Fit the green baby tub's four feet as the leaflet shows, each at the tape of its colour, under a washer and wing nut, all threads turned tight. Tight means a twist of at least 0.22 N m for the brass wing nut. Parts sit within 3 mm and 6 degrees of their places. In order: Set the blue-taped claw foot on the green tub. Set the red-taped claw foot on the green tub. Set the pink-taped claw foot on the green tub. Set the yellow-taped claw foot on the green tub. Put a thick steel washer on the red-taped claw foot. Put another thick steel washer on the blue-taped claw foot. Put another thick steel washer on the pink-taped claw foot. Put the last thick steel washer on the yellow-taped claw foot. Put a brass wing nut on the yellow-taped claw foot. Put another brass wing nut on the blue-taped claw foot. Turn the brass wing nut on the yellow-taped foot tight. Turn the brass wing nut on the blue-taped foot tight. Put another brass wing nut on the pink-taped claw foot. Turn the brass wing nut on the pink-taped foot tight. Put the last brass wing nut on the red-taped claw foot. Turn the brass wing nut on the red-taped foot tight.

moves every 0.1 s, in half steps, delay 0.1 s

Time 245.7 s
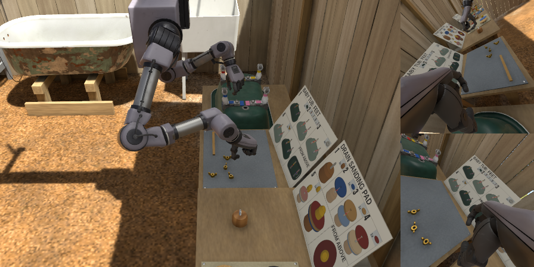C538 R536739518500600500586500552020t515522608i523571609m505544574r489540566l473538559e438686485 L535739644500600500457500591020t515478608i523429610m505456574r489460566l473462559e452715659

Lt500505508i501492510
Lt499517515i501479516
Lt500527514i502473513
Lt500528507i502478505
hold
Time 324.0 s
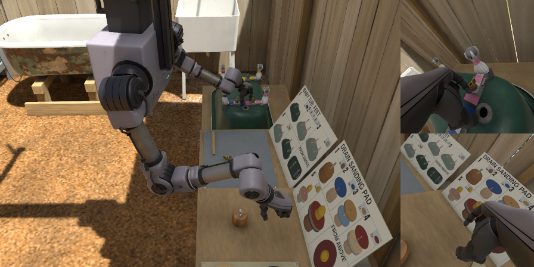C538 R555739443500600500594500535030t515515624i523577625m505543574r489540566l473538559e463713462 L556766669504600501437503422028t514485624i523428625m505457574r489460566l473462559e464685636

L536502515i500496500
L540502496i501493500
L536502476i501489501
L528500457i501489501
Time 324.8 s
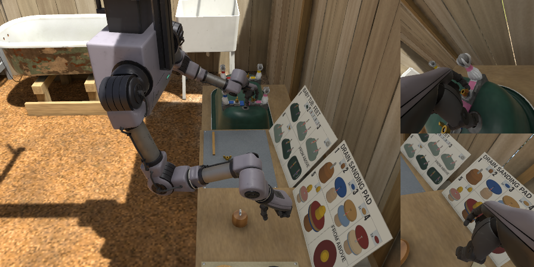C538 R555739443500600500594500535030t515515624i523577625m505543574r489540566l473538559e463713462 L562766663503600502438503422034t515485624i524415626m505457574r489460566l473462559e469690631

L465502518i499507500
L473502534i499509500
L491500543i499507500
L509500543i500504500
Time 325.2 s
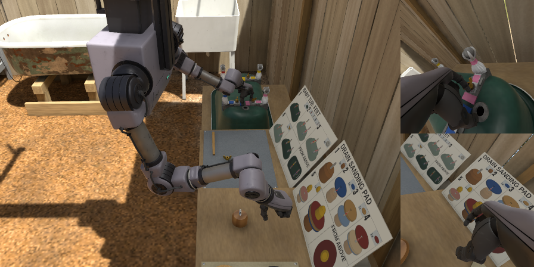C538 R555739443500600500594500535030t515515624i523577625m505543574r489540566l473538559e463713462 L556766667504600501437503422030t514485624i523424626m505457574r489460566l473462559e464686635

L529502531
L540502514i500497500
L539502492i501494501
L537500472i501490501
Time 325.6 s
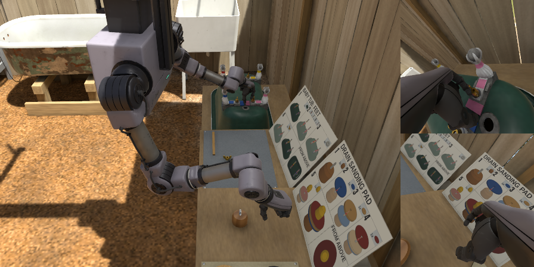C538 R555739444500600500594500535030t515515624i523577625m505543574r489540566l473538559e463713462 L560766672503600502438503422027t515485624i523430625m505457574r489460566l473462559e469687633

L523500456i501492501
L502500453
L476502466
L463502481i500504500
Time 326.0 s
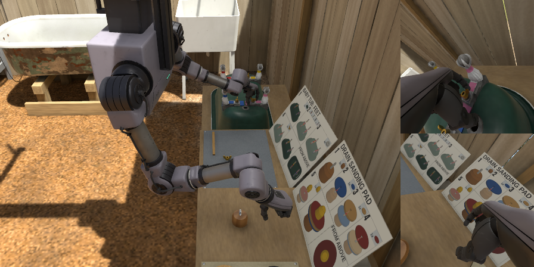C538 R555739443500600500594500535030t515515624i523577625m505543574r489540566l473538559e463713462 L563766664503600501438503422033t515485624i524417626m505457574r489460566l473462559e470691630

L462502502i499506500
L463502520
L477500536498500502500i499507499
L495500544i500505499
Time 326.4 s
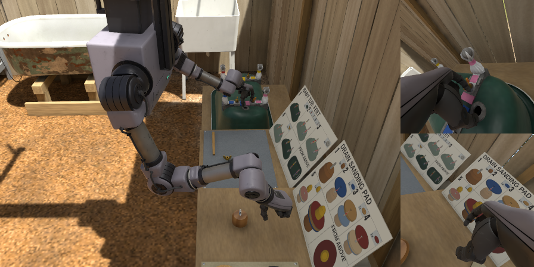C538 R555739443500600500594500535030t515515624i523577625m505543574r489540566l473538559e463713462 L556767665503600501437503422031t514485624i523422626m505457574r489460566l473462559e464687634

L517500541
L531502528
L537502509i500496500
L539502490i501493501
